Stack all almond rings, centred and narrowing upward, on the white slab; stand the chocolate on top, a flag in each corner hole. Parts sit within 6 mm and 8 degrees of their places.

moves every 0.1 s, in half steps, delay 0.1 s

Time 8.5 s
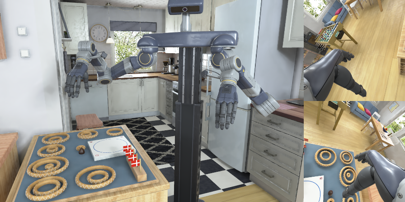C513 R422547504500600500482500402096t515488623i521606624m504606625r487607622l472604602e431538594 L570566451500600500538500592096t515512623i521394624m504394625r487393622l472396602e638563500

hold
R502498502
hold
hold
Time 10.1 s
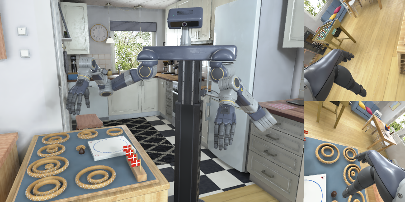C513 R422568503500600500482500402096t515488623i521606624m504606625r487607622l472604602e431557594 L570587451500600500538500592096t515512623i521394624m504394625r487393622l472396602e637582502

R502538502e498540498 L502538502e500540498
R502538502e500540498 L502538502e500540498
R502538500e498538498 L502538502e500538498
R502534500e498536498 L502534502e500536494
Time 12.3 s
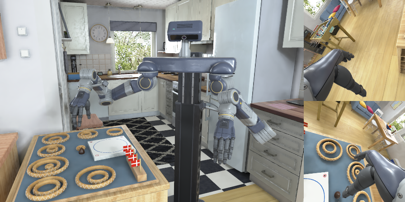C513 R421582503500600500482500402096t515488623i523604625m506606625r490540568l479538562e431572594 L570601451500600500538500592096t515512623i521394624m504394625r487393622l472396602e637597500

R478512499498528500500t500513500i501489500m500488500 L527480483500506500500
R474518499498534500500t500512500i500489500m500488500 L539470471498508500500
R474520499500534500500t500513500i500489500m500488500 L553462464500510500500
R472518499500534502500t500514500i500489500m500488500 L562456458500512500500
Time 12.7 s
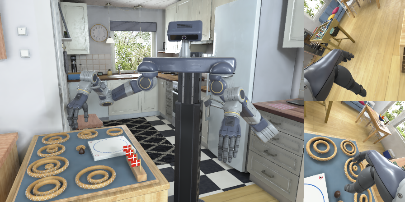C513 R417585503500600500463500407070t515504624i524587626m506590625r490540566l478539560e431574594 L576596447500600500542500591096t515512623i521394624m504394625r487393622l472396602e640594500

R472518499500536502500t500512500i500488500m500488500e498500496 L566456453500514500500e530462493
R472520501500536500500t500510500i500488500m500488500 L568458453500514500500e530462493
R472518501500534500500t500509500i500494500m500488500 L562462456500512502500e522468493
R472520499500534500500t500509500i500494500m500495500 L551470464498512500500e514472493
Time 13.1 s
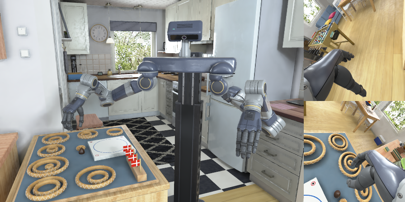C513 R410589503500600500439500421039t515519624i524572626m506575625r490540566l478539560e431574593 L590587437500600500551500586096t515512623i521394624m504394625r487393622l472396602e647586498

R472520499500534502500t500503500m500495500 L539480473498508500500
R472520501500536502500t500503500 L525488485500504500500
R470520501500536500500t500503499i500497499m500497499 L512492494
R470520499500534500500t500501500i500499500m500499500
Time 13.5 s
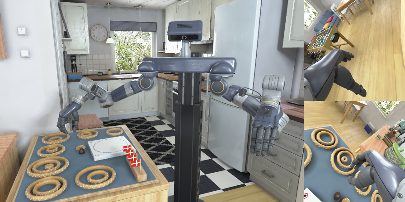C513 R404594502500600500420500440025t515526624i524566626m506567626r490540566l478539560e431576590 L598582430500600500557500582096t515512623i521394624m504394625r487393622l472396602e649582497

R472522499500534500500t500501500
R472522499500536500500i500501500e495498476
R472522499500534502500
R472520501500534502500 L502500502
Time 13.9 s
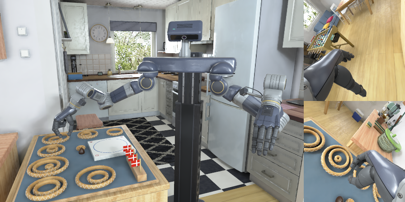C513 R397599502500600500407500464023t515528624i524565626m506566625r490540566l478539560e430576585 L599581430500600500557500582096t515512623i521394624m504394625r487393622l472396602e649581497

R472522501500536500500
R472522499500536500500
R472522499500534500500
R470522501500534500500
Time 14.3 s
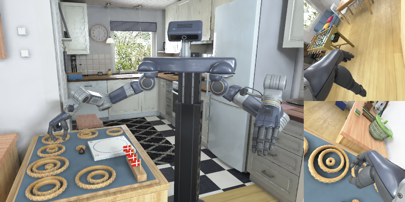C513 R391603502500600500401500487023t515528624i524566625m506566625r490540566l478539560e430577578 L599582430500600500557500582096t515512623i521394624m504394625r487393622l472396602e649581497

R470522501500534502500e495492466
R472522499500534502500
R472522499500536500500
R472524499500536500500
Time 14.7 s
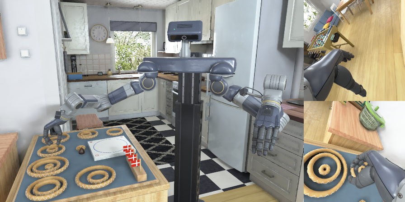C513 R383609501500600500401500517023t515528624i524566625m506566625r490540566l478539560e430576571 L599582430500600500557500582096t515512623i521394624m504394625r487393622l472396602e649581497

R472524499500534500500
R470524501500534500500
R470524501500534502500
R472524499500534502500
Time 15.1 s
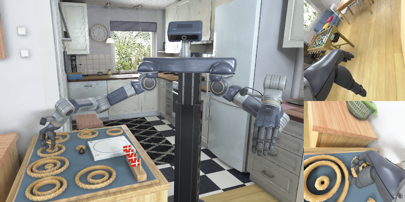C513 R378614501501600500408501540023t515528624i524566625m506566625r490540566l478539560e430575561 L599582430500600500557500582096t515512623i521394624m504394625r487393622l472396602e649581497

R472524499500536500500
R472524499500536500500
R474520499500530502500
R480516501500524502500
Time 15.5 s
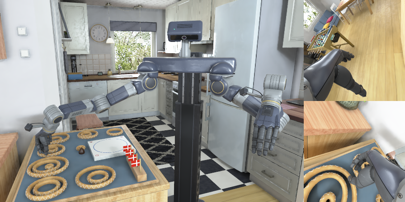C513 R370621500501600500425500566023t515528624i524566625m506566625r490540566l478539560e432572549 L599582430500600500557500582096t515512623i521394624m504394625r487393622l472396602e649581497

R490510504500514500500
R498502504500506500500
hold
hold
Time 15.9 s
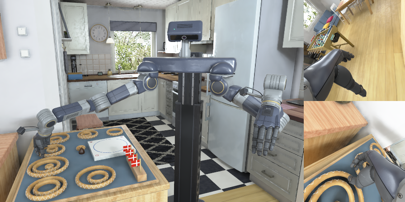C513 R367623500500600500434500575023t515528624i524566625m506566625r490540566l478539560e434568541 L599582430500600500557500582096t515512623i521394624m504394625r487393622l472396602e649581497

hold
hold
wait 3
R506506500
R510514498498498500500
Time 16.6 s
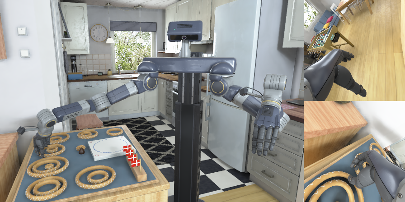C513 R367624500500600500434500575023t515528624i524566625m506566625r490540566l478539560e434568541 L599582430500600500557500582096t515512623i521394624m504394625r487393622l472396602e649581497

R508516500
R504514504
R502514502
R500514502
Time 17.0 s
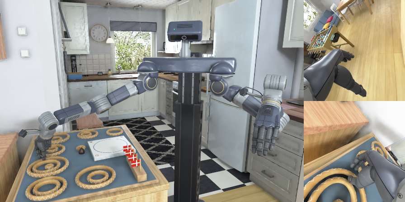C513 R368627500500600500433500574023t515528624i524566625m506566625r490540566l478539560e435571542 L599582430500600500557500582096t515512623i521394624m504394625r487393622l472396602e649581497

hold
R502502502
hold
R502498502
hold
R502498502500500502500
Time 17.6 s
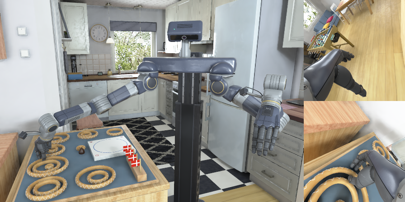C513 R368629499500600500433500574023t515528624i524566625m506566625r490540566l478539560e435571542 L599582430500600500557500582096t515512623i521394624m504394625r487393622l472396602e649581497

R502500502502502502500t500504500i500496500m500495500
Ri500495500
R502500502500500500500t500505500i500495500m500494500
R500500504t500505500i500495500m500494500
